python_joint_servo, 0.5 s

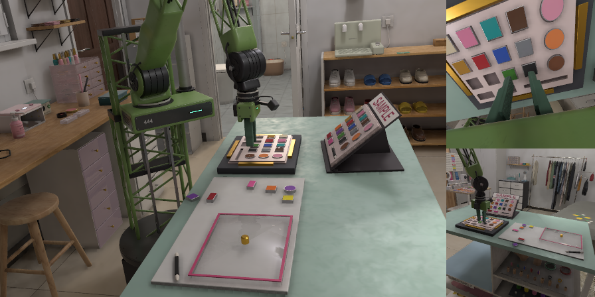R joints -9 37 122 -1 21 -39, 709 107 43, 0 -1 -100, 76 -65 0, 30. Torso joints 648. Base. Camera 1817 -479 495, -86 38 -34, 43 90 -10
arm.servo_j([-0.165, 0.651, 2.133, -0.012, 0.362, -0.683])
arm.gripper.move(0.030)
torso.move(0.648)
base.move(0.000, 0.000, 0.000)

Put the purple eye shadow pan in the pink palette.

arm.servo_j([-0.003, 0.684, 2.016, -0.002, 0.449, -0.635])
